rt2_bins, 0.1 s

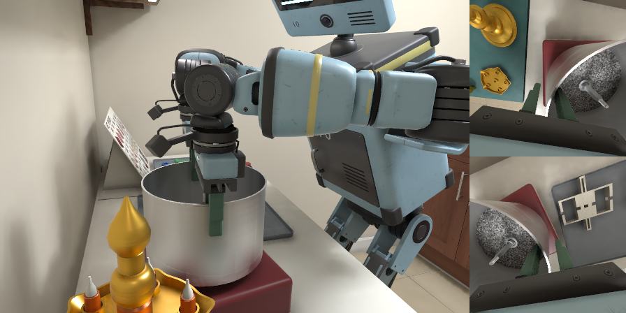R 536 72 1014, 1 0 -100, -18 -98 0, 30. L 573 301 1011, 1 -1 -100, -17 -98 0, 30. Base. Camera 731 752 1261, -38 -88 -28, -92 39 2

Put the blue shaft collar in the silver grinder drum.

0 128 128 133 128 128 128 146 128 128 131 128 128 128 186 128 128 128
